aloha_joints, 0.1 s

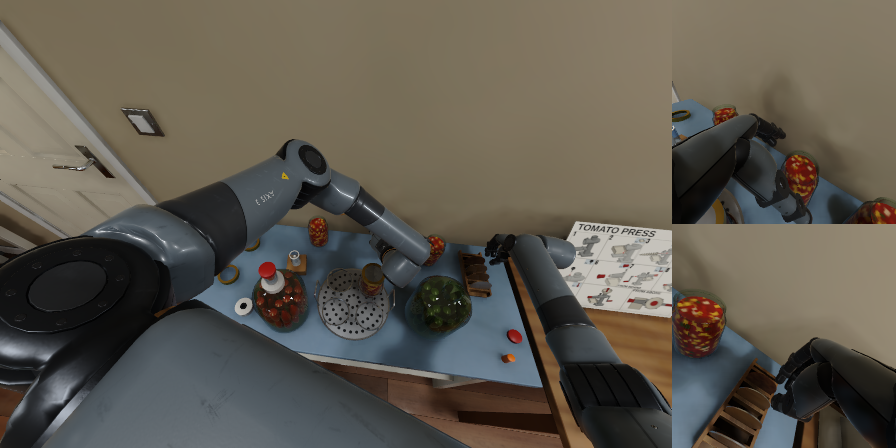R joints 36 23 -26 48 41 -42 -6, 694 -273 125, -5 -1 -100, 96 28 -5, 15, tips 17 31 124, 25 63 125, 6 63 124, -13 40 67. L joints 76 18 -111 73 -148 73 4, 593 47 163, 60 -25 -76, -38 -92 0, 96, tips 17 11 122, 29 -105 124, 6 -105 125, -13 -40 67. Torso joints 849. Base. Head 25 53. Camera 118 31 835, 55 25 -80, 42 -91 0
[1.326, 0.313, -1.945, 1.276, -2.578, 1.277, 0.078, 1.00, 0.017, 0.011, 0.122, 0.029, -0.105, 0.124, 0.006, -0.105, 0.125, -0.013, -0.040, 0.067, 0.632, 0.405, -0.459, 0.838, 0.715, -0.738, -0.113, 0.15, 0.017, 0.031, 0.124, 0.025, 0.063, 0.125, 0.006, 0.063, 0.124, -0.013, 0.040, 0.067, 0.849, 0.000, 0.000, 0.000, 0.435, 0.926]

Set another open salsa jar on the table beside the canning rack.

[1.306, 0.307, -1.951, 1.238, -2.590, 1.251, 0.074, 1.00, 0.017, 0.012, 0.122, 0.029, -0.105, 0.124, 0.006, -0.105, 0.125, -0.013, -0.040, 0.067, 0.637, 0.387, -0.468, 0.805, 0.710, -0.713, -0.116, 0.15, 0.017, 0.031, 0.124, 0.025, 0.062, 0.125, 0.006, 0.062, 0.125, -0.013, 0.040, 0.067, 0.849, 0.000, 0.000, 0.000, 0.435, 0.926]
